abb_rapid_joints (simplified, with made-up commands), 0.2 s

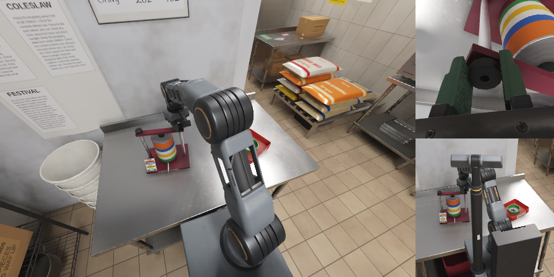R joints -12 29 86 0 66 167, 552 107 249, 0 0 -100, -43 90 0, 31. Torso joints 581. Base. Head -18 48. Camera 14 142 747, 63 -21 -75, -31 -95 0
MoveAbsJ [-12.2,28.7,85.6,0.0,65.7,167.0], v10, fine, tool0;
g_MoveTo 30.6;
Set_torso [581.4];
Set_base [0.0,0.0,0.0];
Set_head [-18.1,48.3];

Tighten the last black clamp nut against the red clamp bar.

MoveAbsJ [-12.2,28.8,85.7,0.0,65.5,167.1], v10, fine, tool0;
g_MoveTo 0.0;
